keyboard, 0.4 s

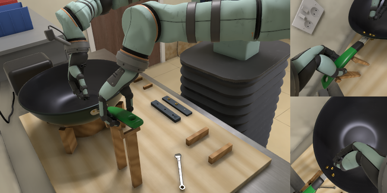R -185 359 562, 41 46 -78, -44 86 28, 0, tips 10 37 103, 18 44 104, 3 48 104. L -76 344 441, 15 99 -4, 89 -11 45, 19, tips 13 -23 105, 18 -56 106, 4 -54 105. Base. Camera 1397, -4 56 83, 100 7 0

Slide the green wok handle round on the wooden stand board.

L> d38 f3 w34 q10 j1 x4 thumb 0 -2 -1
